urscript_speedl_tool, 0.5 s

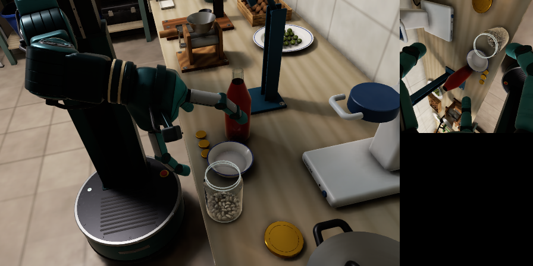R -25 362 386, 53 82 21, -84 50 20, 129, tips 0 -74 152, 63 36 153, -63 36 153. Camera 628, -5 69 72, 100 8 0

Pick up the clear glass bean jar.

speedl(in_tool([0.027, 0.046, 0.077, 0.00, 0.00, 0.00]), a=5)
rq_move(31)
set_thumb([0.000, 0.000, 0.000])
set_index([0.000, 0.000, 0.000])
set_middle([0.000, 0.000, 0.000])
